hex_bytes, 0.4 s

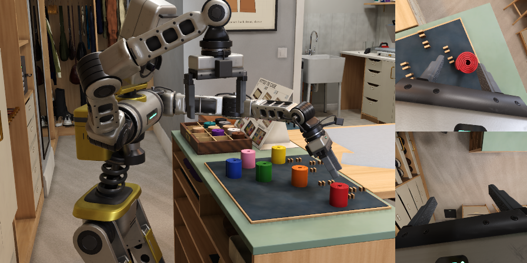R 39 212 1028, 0 100 0, 90 0 43, 110. L 431 488 1420, 50 84 -21, -37 -1 -93, 70. Base. Camera 602, 0 24 97, 100 1 0

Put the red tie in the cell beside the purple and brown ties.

80080080080080080000088289D8777C980A84C5CF800800800
